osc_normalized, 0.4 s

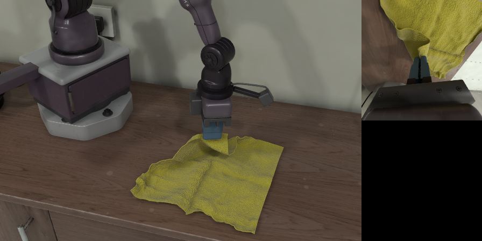R 373 44 901, 1 0 -100, 71 -71 0, 2. Camera 700 -470 1392, -50 62 -61, 77 64 2

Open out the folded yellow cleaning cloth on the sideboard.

[-0.469, 0.216, -0.070, -0.011, 0.008, 0.516, 1.00]
